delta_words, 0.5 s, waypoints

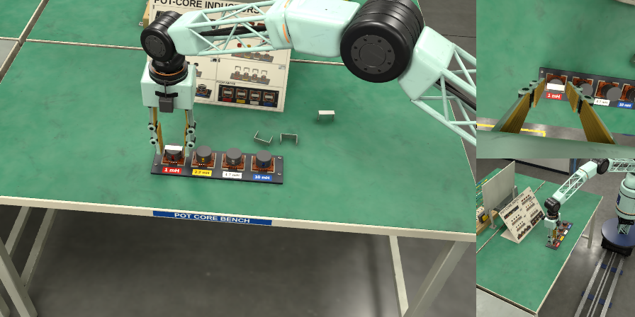R -125 1007 987, 0 100 0, 100 0 -7, 61. Base. Camera 1065, 3 73 68, 100 -5 0

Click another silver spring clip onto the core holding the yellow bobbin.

R right 65 up 37 away 27 ccw 1 B500500500
